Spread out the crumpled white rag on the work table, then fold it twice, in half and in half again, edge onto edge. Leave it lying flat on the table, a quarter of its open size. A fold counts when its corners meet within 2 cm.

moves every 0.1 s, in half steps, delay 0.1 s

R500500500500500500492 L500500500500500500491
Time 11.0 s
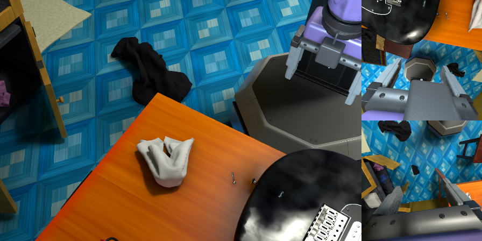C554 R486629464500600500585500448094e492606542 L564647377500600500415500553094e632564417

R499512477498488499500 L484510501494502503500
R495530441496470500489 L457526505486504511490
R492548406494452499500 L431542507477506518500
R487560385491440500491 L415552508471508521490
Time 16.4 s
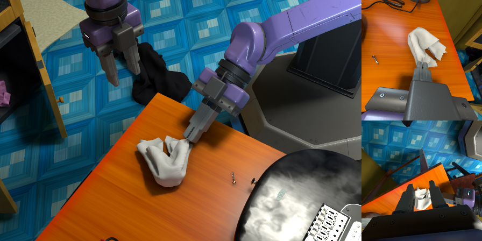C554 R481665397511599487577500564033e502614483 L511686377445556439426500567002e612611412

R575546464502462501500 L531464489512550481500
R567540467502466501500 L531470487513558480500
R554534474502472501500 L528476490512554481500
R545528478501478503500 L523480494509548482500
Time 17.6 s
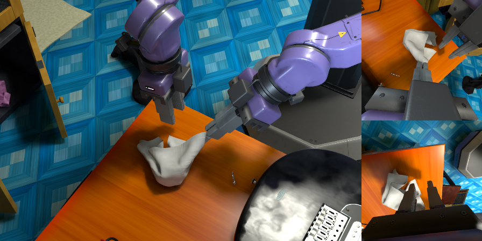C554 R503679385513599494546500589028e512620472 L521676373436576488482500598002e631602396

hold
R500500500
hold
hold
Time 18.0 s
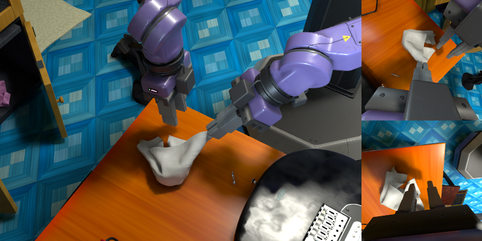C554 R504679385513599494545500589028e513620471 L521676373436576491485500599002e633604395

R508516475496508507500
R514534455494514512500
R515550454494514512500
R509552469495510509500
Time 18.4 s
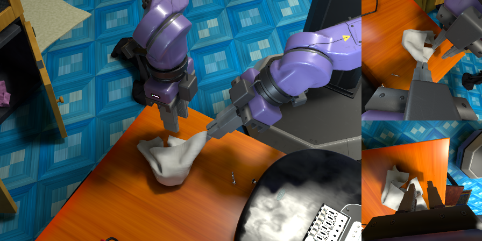C554 R505682382509599492549503587028e515621469 L521676373436576490485500599002e633604395

R505546487
R501538498
R500526500
R500516500500500500489
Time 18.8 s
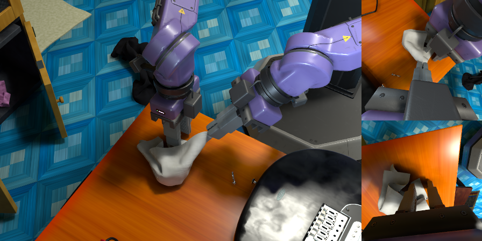C554 R506689379506599490551505586028e520624466 L521676373436576490485500599002e633604395

hold
R501504498500500500477
R500506500
R500508500
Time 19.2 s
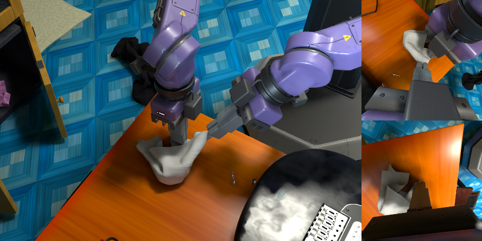C554 R506689379506599490551505586000e521624466 L521676373436576490485500599002e633604395

R497506501
R497504501500500500500
R497496501
R499488502
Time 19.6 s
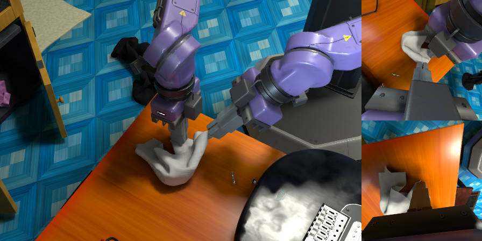C554 R506689379506599490551506586000e521624466 L521676373436576490485500599002e633604395

R500488500
R500490500 L500500500
hold
hold
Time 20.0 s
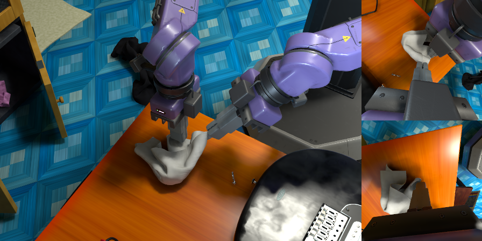C554 R506688379506599490551505586000e520624466 L521676373436576491485500599002e633604395

hold
R500500500
hold
R500498500
R503484504
R503472506
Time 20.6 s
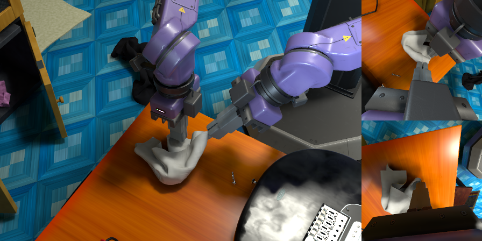C554 R506688379506599490551505586000e520624466 L521676373436576491485500599002e633604395

R503470506
hold
hold
hold
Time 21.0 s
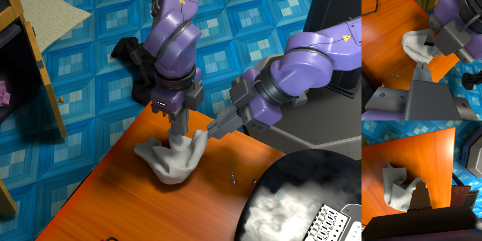C554 R506684380506599490551506586000e517622468 L521676373436576490485500599002e633604395

hold
R490470502496500498500 L502478492521484499500
R481440502494500499500 L507456483540466501500
R472412501490500497500 L508436475558450501500
R471402503489500499500e469468525 L508428472564444502500
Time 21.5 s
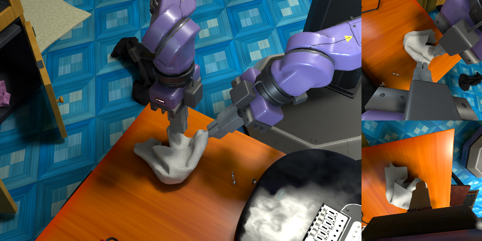C554 R505681380506599489551506586000e516621469 L521674372437577492479493598002e633604395

R470402498487502500500 L502428470566444503500
R468406492484502501500 L496428469567442505500
R467412485483502502500 L491430466566440507500
R466414483481500502500 L488430467566440507500
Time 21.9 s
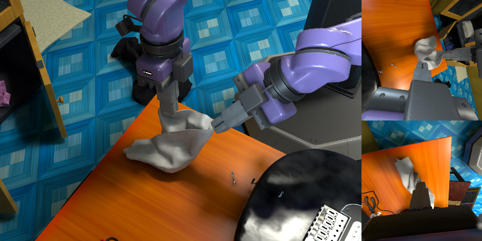C554 R501666380507598482552512585000e511616472 L522663367437578500453462579002e634602395

R466418478480500503500 L484428465564440511500
R464420474477500506500 L481428463562438514500
R462424469475500509500 L474432459558438523500e496502503
R460428464471500512500 L468434457555436529500e500504500
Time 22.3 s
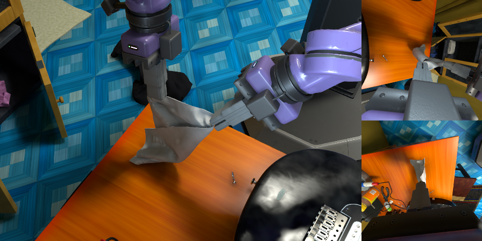C554 R495653377505596472552521583000e510611473 L520652362432574505435437543002e631602396

R460432459469500513500 L465436455551434533500
R459434456468498515500 L464436452549434536500
R458442456465498516500 L462444451544434541500
R459450454464498517500 L460452452540434545500
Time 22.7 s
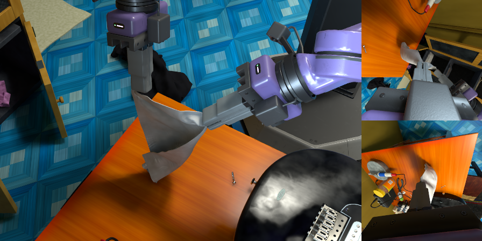C554 R489642371499591458549537579000e509608474 L515642355421561499439421500002e631601396

R457462453463498519500 L460462452533432549500
R458470451462498521500 L458470451530432551500
R456474450462498521500 L458476451527432552500
R459478454463498519500 L460478452523436550500
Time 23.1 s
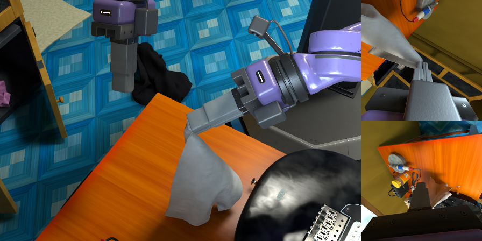C554 R483635364492581442544555571000e508609475 L508636348412543480466413465002e630600397

R468484466472498515500 L471482465516452538500
hold
L494492490502486510500
R499496497
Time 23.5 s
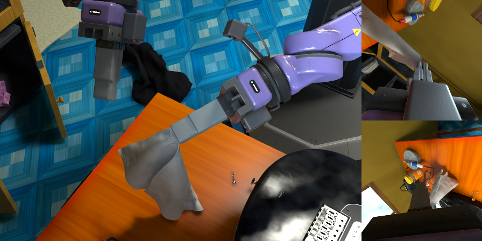C554 R477633358486570429538569561000e508612475 L503633342413527459497413450002e623598403

L500498500499498502500
hold
hold
hold
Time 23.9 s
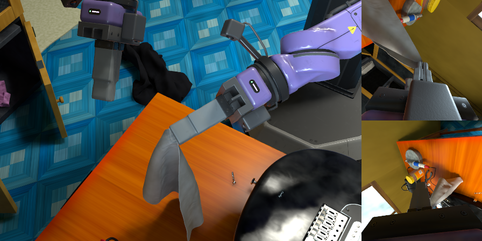C554 R477632357486569429537570560000e508612476 L503632341414525457500413450002e622597404

hold
hold
hold
hold
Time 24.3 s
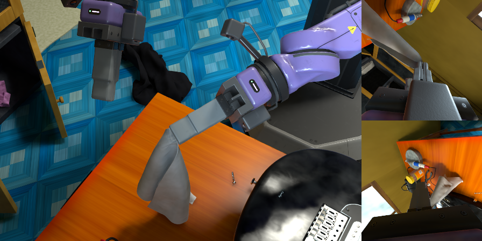C554 R477632357486569429537570560000e508612476 L503632342414525457500413450002e622597404

hold
hold
hold
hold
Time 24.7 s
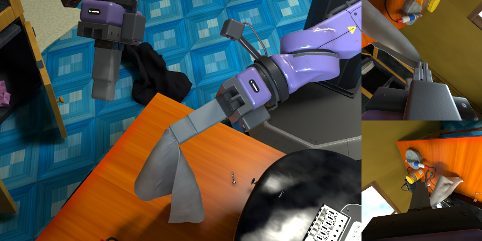C554 R477632357486569429537570560000e508612476 L503632342414525457500413450002e622597404

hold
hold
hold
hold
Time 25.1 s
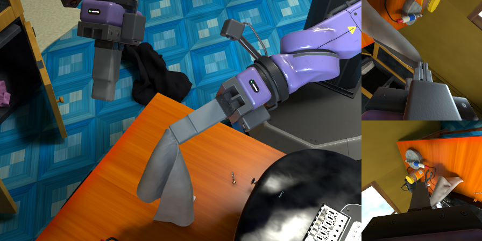C554 R477632357486569429537570560000e508612476 L503632342414525457500413450002e622597404

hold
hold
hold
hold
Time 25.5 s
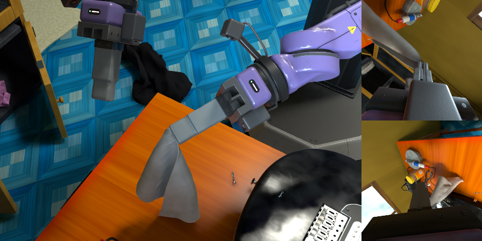C554 R477632357486569429537570560000e508612476 L503632342414525457500413450002e622597404

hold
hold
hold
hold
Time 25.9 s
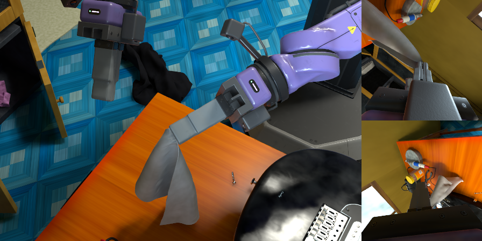C554 R477632357486569429537570560000e508612476 L503632342414525457500413450002e622597404

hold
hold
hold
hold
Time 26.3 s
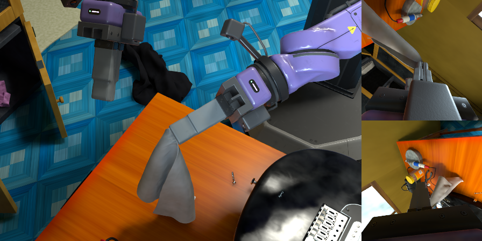C554 R477632357486569429537570560000e508612476 L503632342414525457500413450002e622597404

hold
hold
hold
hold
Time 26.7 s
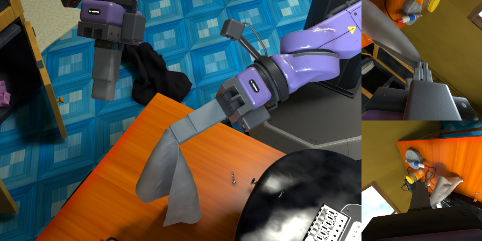C554 R477632357486569429537570560000e508612476 L503632342414525457500413450002e622597404

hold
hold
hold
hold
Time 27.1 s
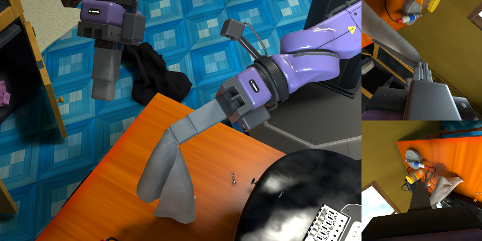C554 R477632357486569429537570560000e508612476 L503632342414525457500413450002e622597404

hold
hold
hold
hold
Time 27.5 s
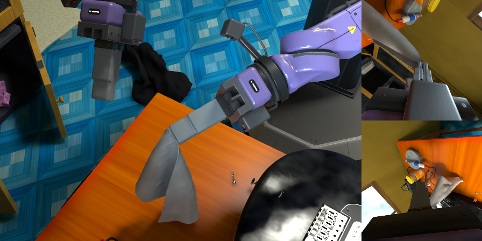C554 R477632357486569429537570560000e508612476 L503632342414525457500413450002e622597404

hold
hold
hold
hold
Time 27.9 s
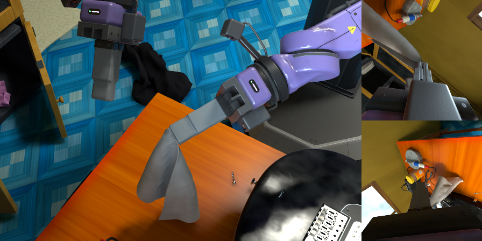C554 R477632357486569429537570560000e508612476 L503632342414525457500413450002e622597404

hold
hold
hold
R502502501497502496500 L499500502500498500500
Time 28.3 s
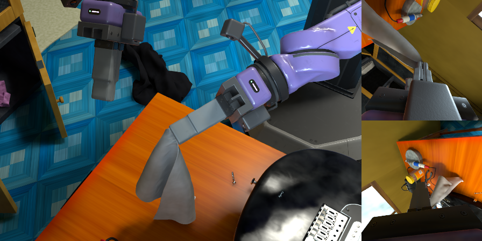C554 R477632357486569429537570560000e508612476 L503632342414525457500413450002e622597404

R512516506491512482500 L502500505500490500500
R522530514485526463524 L506498510500480500500
R530544520480536447500 L512496508500472500500
R532546521478540443500 L515492506500468500500
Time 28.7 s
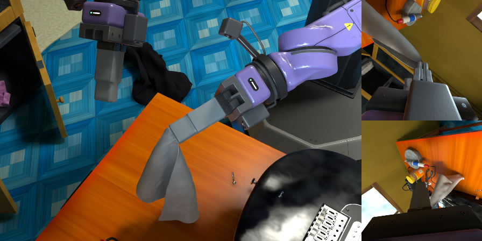C554 R479634358487567427545569556007e506615478 L503633342415525454501413450002e620594406

R525536517483530455500 L514490498500474500500e463464558
R518520509 Le488482523
R510508503497508489500 L507496495e510498489
R504502500 Le522508471
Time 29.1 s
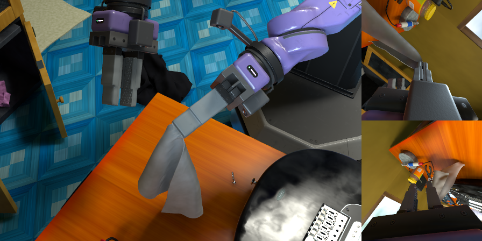C554 R483640361491563423570560540024e502622484 L504632343422525443508413451002e614587416

Le528514463
Le531522458
Le531526458
R504504502498504495512 L502498501499498502500e530524464
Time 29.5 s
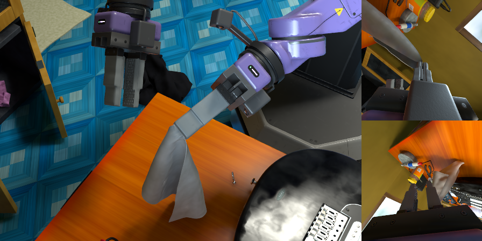C554 R483641361490563423571559539024e502623485 L505632343423526442508413451002e617589411

R514518507491516478500 L505496503499488502500e513510484
R528534512484528460506 L509496505500478500500
R542546510478538446500e499568533 L512494508500468500500
R554550505477542441500 L512494506498462499500
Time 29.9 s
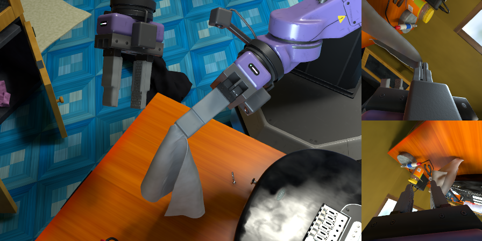C554 R485643361491561421578553532041e502625486 L505632343425525439511413451002e620591407

R566552494475542440500 L515496506498458499500
R572550488477542441500 L516496504500456500500
R574548482478538443500e542586497 L514494503500456500500e463520537
R568542481481536450500e568606486 L512494504500460500500e467530528
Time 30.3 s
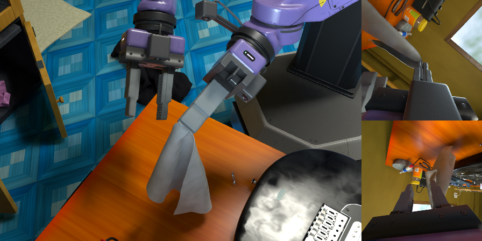C554 R494650361491554416596528508041e503637490 L507631344439525425520413455002e615589413

R553536480484530458500e584608476 L507496504500466500500e468536522
R536530483489524469500e583590475 L506498501500472500500e475536518
R517520489e560556484
R507512495496508491500e532528490
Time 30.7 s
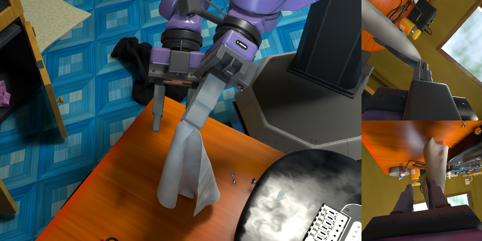C554 R503656358489548413599504490041e514652487 L509630344455525414529413460002e610594417

hold
hold
L500500500
hold
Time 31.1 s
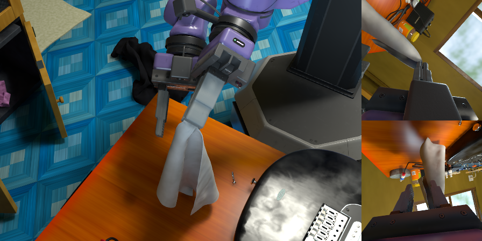C554 R504657358488547412599500486041e518655486 L509630345459525413530413461002e609596418

hold
hold
hold
hold
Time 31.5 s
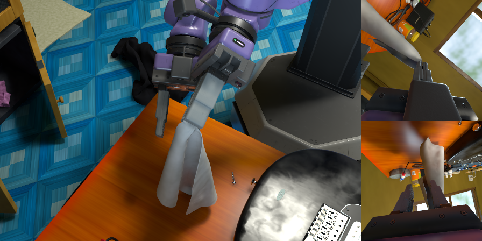C554 R504658358488547412599500486041e518655486 L509630345459525413530413461002e609596418

hold
hold
hold
hold
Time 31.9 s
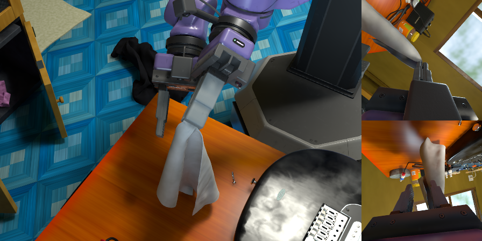C554 R504658358488547412599500486041e518655486 L509630345459525413530413461002e609596418

hold
hold
hold
hold
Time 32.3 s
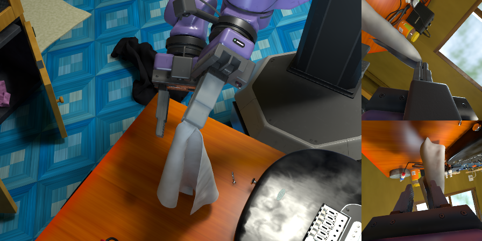C554 R504657357488547412599500486041e518655486 L509630344459525413530413461002e609596418

hold
hold
hold
hold
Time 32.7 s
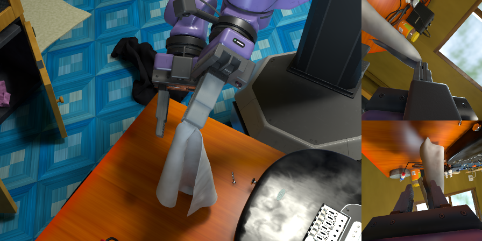C554 R504657357488547412599500486041e518655486 L509630344459525413530413461002e609596418

hold
hold
R492508476500500500492
R484516453500500500491
R481524436
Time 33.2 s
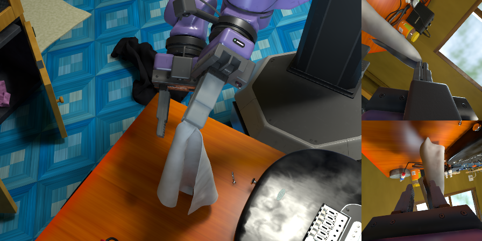C554 R504658357488547412599500486033e518655486 L509630345459525413530413461002e609596418

R484526435
R490528441e518458448
R491526448
R494516463500500500500
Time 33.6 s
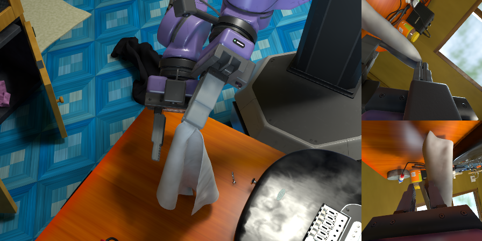C554 R501662347488547412599500487032e522650477 L509630344459525413530413461002e609596418

R495508479500500500468
R497502492
hold
hold
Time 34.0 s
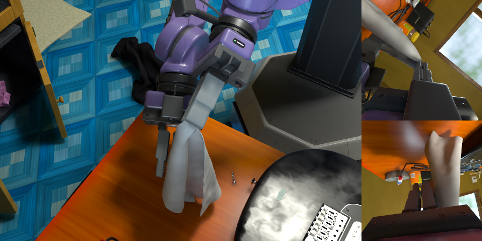C554 R500664343488547413599500487006e523646473 L509630344459525413530413461002e609596418

R500498500
R500496500
R497496501
R487494507504492500500
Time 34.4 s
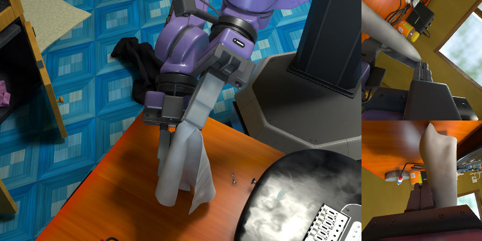C554 R500664343488547412599500487006e523646473 L509630344459525413530413461002e609596418

R475492514507484499500e469470504
R462490521512478499500e459454506
R459492524512476499500e459450506
R468492519510482498500e472460501
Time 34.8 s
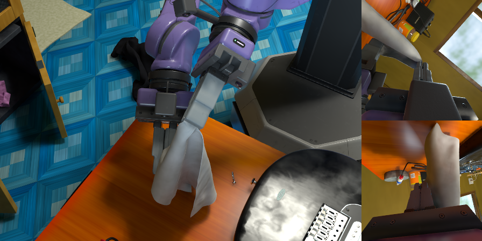C554 R498663344493550413600500492006e520643473 L509630344459525413530413461002e609596418

Re484476501
hold
R497498501500498500500
hold
